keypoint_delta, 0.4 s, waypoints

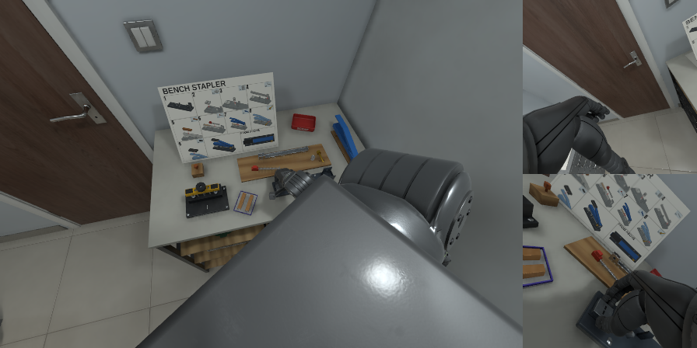R 71 690 374, -2 100 2, -24 -2 97, 21, tips 13 21 105, 20 55 106, 6 55 106, -8 34 51, -18 33 46. L -527 273 1, 0 100 0, 68 0 -73, 81, tips 13 10 103, 18 -89 104, 3 -90 105, -11 -90 102, -24 -88 86. Base. Camera 720, 0 85 52, 100 0 0

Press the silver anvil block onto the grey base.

R500501500502500494498500508t500497500i500503500m500505500r500500500l500500500 L500500500 B500500500
